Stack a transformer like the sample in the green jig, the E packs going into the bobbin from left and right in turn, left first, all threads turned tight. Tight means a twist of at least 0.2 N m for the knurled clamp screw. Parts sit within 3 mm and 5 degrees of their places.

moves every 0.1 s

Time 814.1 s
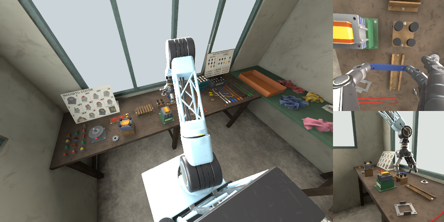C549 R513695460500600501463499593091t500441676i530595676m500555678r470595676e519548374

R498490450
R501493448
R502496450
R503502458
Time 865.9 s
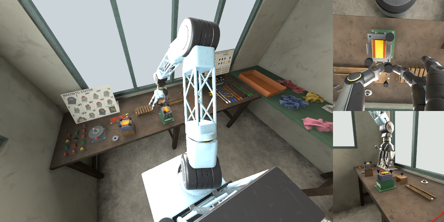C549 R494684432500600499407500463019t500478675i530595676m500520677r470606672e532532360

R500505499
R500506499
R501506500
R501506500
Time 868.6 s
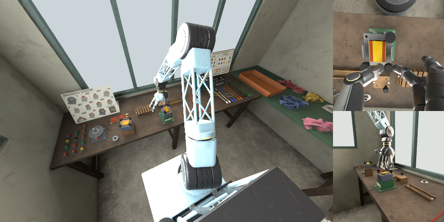C549 R494692432500600499407500463024t500475676i530595676m500522678r470606671e531536364

Rt500494500i500516491m500507500r500510493
Ri500517491m500505500r500508495
Rt500498500i500516490r500513490
Ri500515489r500510492
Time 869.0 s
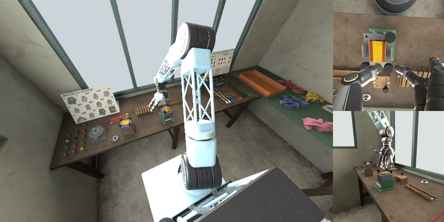C549 R494692432500600500407500463035t500470676i530611668m500528678r470614666e531536364

Ri500512491r500509492
Ri500510492r500506495
Rr500503497
R500498500r500505496
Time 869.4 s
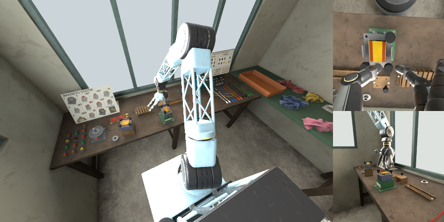C549 R494692432500600499407500463035t500470676i530623658m500528678r470621660e531536364

R500495500
R499490502
R498484506t500499500m500501500r500501499
R495483516
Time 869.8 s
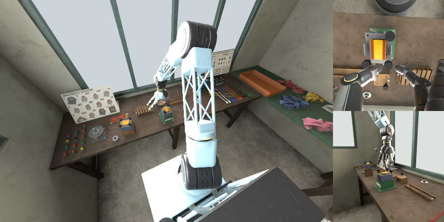C549 R494688433500600500407500463035t500470676i530624657m500528678r470625657e532535363

R491487527
R487496538
R484502546
R483506549
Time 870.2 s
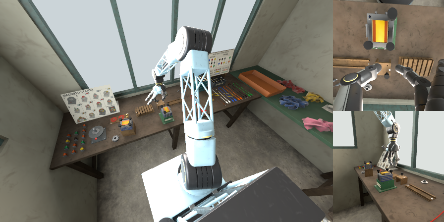C549 R489685448500600499407499463036t500469676i530624657m500528678r470625657e530541369

R483508549
R485512542
R488517532
R493522520502501500500
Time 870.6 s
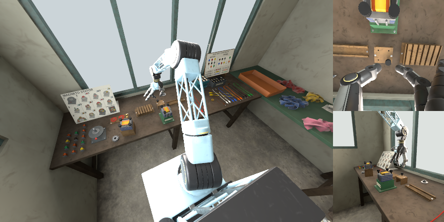C549 R483689464500600498407499463036t500469676i530624657m500528678r470625657e525556380

R497525510
R499523503
R500516500
R500508499
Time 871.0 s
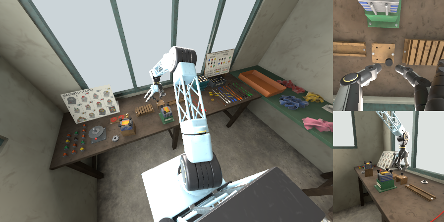C549 R482698468500600500407500464036t500469676i530624657m500528678r470625657e524562384

hold
hold
R500500500
hold
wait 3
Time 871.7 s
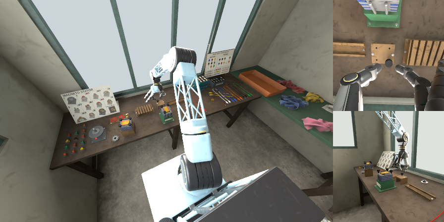C549 R481700468500600500407500464036t500469676i530624657m500528678r470625657e523562384

R500502500
R500504499
R500508499
R500510499
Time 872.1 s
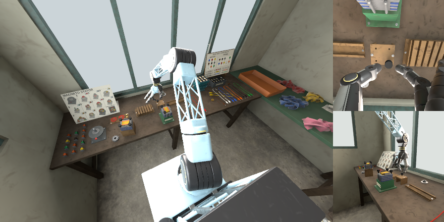C549 R481702468500600500407500464036t500469676i530624657m500528678r470625657e523563384

R500512499
R499512500
R500509500
R500506500
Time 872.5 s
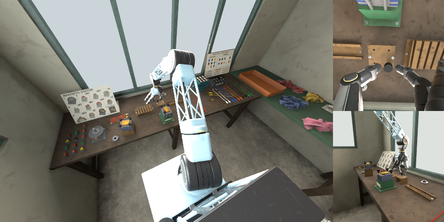C549 R481706468500600500407500464036t500469676i530624657m500528678r470625657e523566386

hold
hold
Rt500501500m500499500
Rt500505500m500495500
Rt500508500m500492500
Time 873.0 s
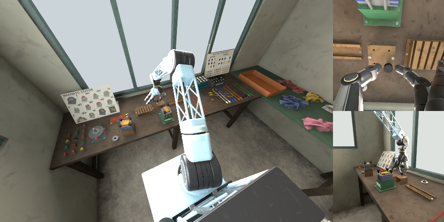C549 R481707468500600500407500464032t500471676i530624657m500526678r470625657e522566386

Rt500501500m500499500
Rt500505499i500498501m500493498r500497502
Rt500502500i500500499m500498500r500499500
Rt500505500i500501499m500496500r500501499
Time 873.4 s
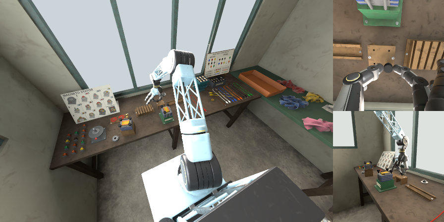C549 R481707468500600500407500464023t500475676i530623658m500522678r470623658e522566386

Rt500500501m500501500
Rt500503499i500498502m500494498r500498502
Rt500507497i500493506m500487495r500493506
Rt500509496i500493506m500485494r500493506
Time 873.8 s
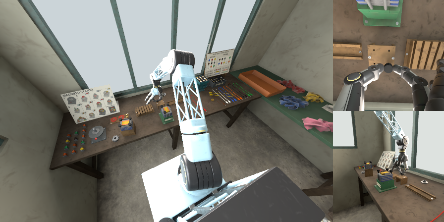C549 R481707468500600500407500464021t500476675i530621660m500520677r470621660e522566386

Ri500492506m500486495r500492506
Rt500509497i500492506m500485495r500492506
Ri500492506r500492506
Ri500492505r500492505
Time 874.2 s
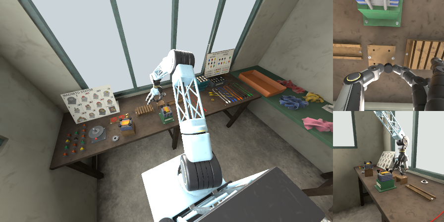C549 R481707468500600500407500464020t500477675i530612667m500520677r470612667e522566386

Ri500492505r500492505
R500499500i500492505r500492505
R500497500i500492505r500492505
R500494500i500492505r500492505
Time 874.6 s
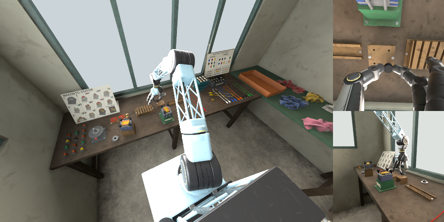C549 R481706468500600500407500464020t500477675i530602673m500520677r470603673e523566386

R500490500i500493503r500493504
R500484500
R500479500
R501474499i500498501
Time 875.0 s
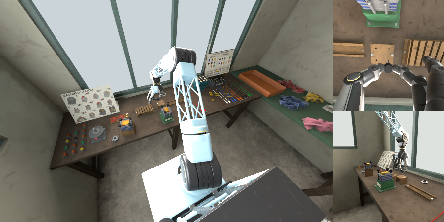C549 R481699468500600500407500464020t500477675i530596675m500520677r470597676e523562384

R501470498
R502465496
R503462492
R506461486
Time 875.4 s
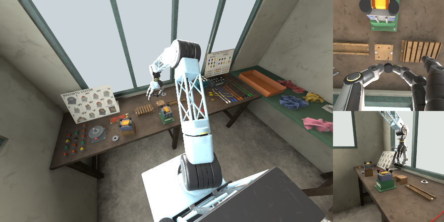C549 R482684465500600501407500464020t500477675i530595676m500520677r470597676e525553378

R511463480
R519472472
R525482466
R529490461
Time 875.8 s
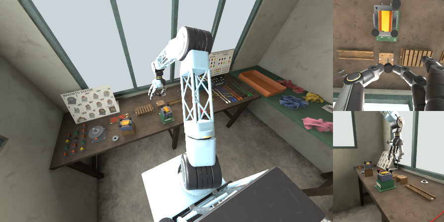C549 R491674453500600501407500464020t500477675i530595676m500520677r470597676e531540368

R532494458
R532495458499499500500
R531495459
R531496459
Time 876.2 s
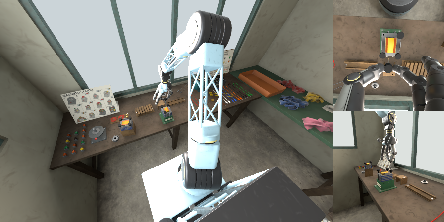C549 R504672435500600501407500463020t500477675i530595676m500520677r470597676e538528355

R530498459
R525501464
R519504470
R512509480
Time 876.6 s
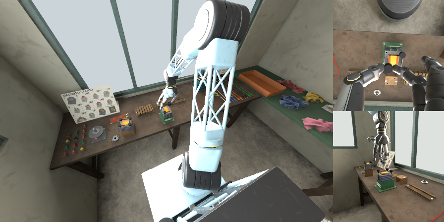C549 R513673421500600501407500463020t500477675i530595676m500520677r470597676e542521345

R506511488
R502510495
R501507498499500500500
hold
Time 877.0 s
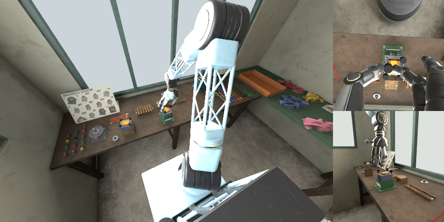C549 R515677419500600500407500463020t500477675i530595676m500520677r470597676e543521346

R500501500
hold
hold
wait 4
R501501501
